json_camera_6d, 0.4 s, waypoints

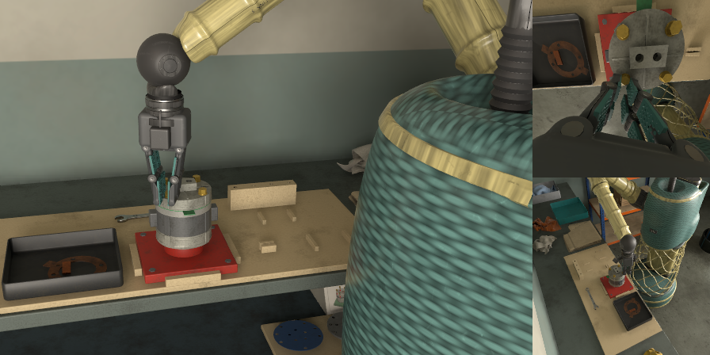R -175 24 1137, -4 93 37, 100 6 -5, 12. Base. Camera 642, 3 -92 -38
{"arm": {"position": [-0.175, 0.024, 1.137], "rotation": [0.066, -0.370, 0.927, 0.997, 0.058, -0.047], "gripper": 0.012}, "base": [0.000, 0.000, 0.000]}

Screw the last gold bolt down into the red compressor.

{"arm": {"position": [-0.191, 0.020, 1.145], "rotation": [0.844, -0.173, 0.507, 0.534, 0.341, -0.773], "gripper": 0.007}, "base": [0.000, 0.000, 0.001]}
